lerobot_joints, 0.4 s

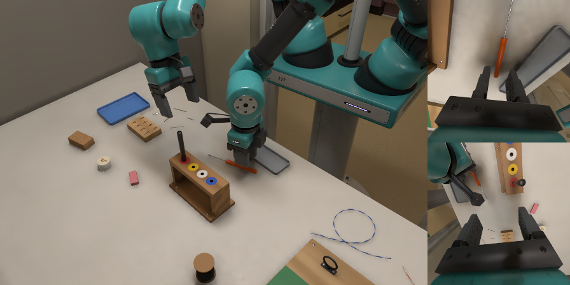R joints -16 41 85 -6 54 -66, 683 -107 204, 2 26 -96, 100 -9 0, 70. L joints -23 50 106 -32 36 -28, 601 25 50, 0 -1 -100, -98 -20 0, 32. Camera 1120 442 690, -52 -54 -66, -67 74 -7
{"right_j1.pos": -15.6, "right_j2.pos": 40.8, "right_j3.pos": 85.3, "right_j4.pos": -6.2, "right_j5.pos": 54.1, "right_j6.pos": -65.7, "right_grip.pos": 75, "left_j1.pos": -23.1, "left_j2.pos": 49.7, "left_j3.pos": 106.1, "left_j4.pos": -31.6, "left_j5.pos": 36.4, "left_j6.pos": -27.8, "left_grip.pos": 34}

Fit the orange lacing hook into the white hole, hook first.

{"right_j1.pos": -15.6, "right_j2.pos": 40.9, "right_j3.pos": 85.3, "right_j4.pos": -6.2, "right_j5.pos": 54.1, "right_j6.pos": -65.7, "right_grip.pos": 75, "left_j1.pos": -22.9, "left_j2.pos": 50.3, "left_j3.pos": 106.3, "left_j4.pos": -32.2, "left_j5.pos": 35.7, "left_j6.pos": -27.3, "left_grip.pos": 27}
